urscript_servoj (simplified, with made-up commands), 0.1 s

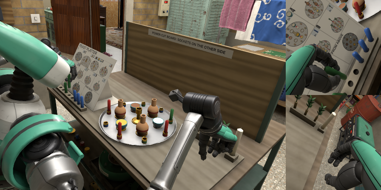R joints 118 97 -71 111 -93 87 -160, 448 -460 207, -1 0 -100, 99 -12 -1, 23, tips 15 28 124, 24 66 125, 6 66 125, -10 40 66, -22 39 59. L joints 114 107 -79 116 112 -76 -24, 407 414 135, 0 0 -100, -82 57 0, 7, tips 15 -37 124, 23 -59 125, 6 -59 125, -10 -40 60, -21 -39 55. Torso joints 155. Base. Camera -29 -672 620, 61 65 -45, 75 -65 7
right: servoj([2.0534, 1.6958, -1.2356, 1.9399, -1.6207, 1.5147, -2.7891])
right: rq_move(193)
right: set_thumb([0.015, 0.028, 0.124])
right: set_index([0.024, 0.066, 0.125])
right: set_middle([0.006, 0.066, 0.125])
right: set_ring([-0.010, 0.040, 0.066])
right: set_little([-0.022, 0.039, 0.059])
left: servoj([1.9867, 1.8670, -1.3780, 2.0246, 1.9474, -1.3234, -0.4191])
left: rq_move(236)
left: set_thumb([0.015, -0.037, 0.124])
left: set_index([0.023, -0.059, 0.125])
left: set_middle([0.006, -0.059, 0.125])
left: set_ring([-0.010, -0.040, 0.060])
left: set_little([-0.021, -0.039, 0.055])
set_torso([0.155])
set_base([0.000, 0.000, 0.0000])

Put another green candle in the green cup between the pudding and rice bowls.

right: rq_move(194)
right: set_index([0.023, 0.066, 0.125])
right: set_middle([0.006, 0.067, 0.125])
right: set_little([-0.021, 0.039, 0.059])
left: servoj([1.9991, 1.8021, -1.3109, 2.0343, 1.9550, -1.3737, -0.3365])
left: rq_move(255)
left: set_thumb([0.017, -0.053, 0.118])
left: set_index([0.022, -0.050, 0.122])
left: set_middle([0.006, -0.052, 0.122])
left: set_ring([-0.010, -0.041, 0.058])
left: set_little([-0.021, -0.040, 0.053])
set_base([0.000, 0.000, -0.0002])
